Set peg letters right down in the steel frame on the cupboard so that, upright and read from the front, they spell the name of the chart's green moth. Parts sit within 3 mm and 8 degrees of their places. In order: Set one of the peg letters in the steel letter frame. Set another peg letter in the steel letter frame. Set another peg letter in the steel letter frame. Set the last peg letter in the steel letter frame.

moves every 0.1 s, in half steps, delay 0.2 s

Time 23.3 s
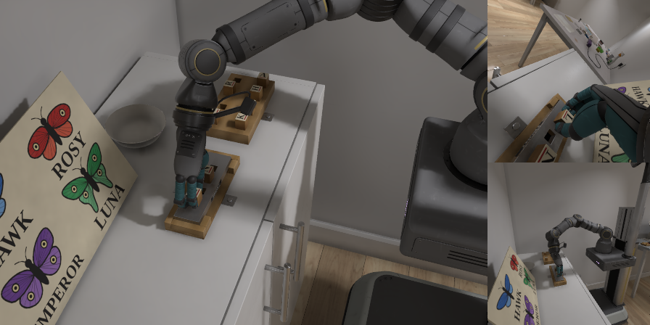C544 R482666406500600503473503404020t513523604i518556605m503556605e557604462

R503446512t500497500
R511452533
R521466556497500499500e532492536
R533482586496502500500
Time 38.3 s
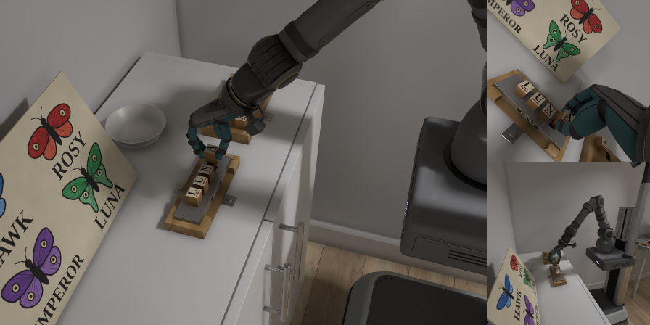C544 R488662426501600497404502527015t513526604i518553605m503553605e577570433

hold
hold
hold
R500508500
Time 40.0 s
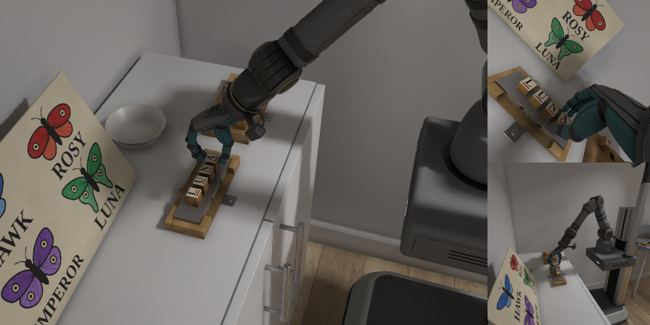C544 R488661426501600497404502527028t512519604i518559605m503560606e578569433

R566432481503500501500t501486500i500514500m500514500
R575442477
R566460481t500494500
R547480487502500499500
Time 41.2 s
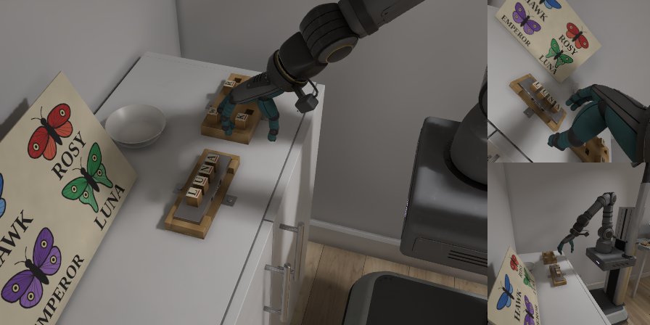C544 R505645421500600500404500527057t513504604i518574605m503574605e600562425

hold
hold
hold
hold
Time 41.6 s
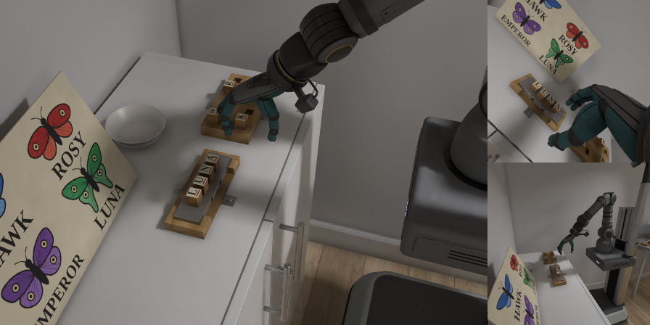C544 R505645421500600500404500527057t513504604i518574605m503574605e600562425

hold
hold
hold
hold
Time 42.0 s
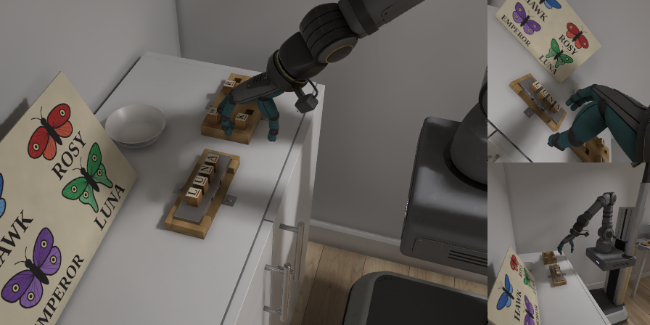C544 R505645421500600500404500527057t513504604i518574605m503574605e600562425

done
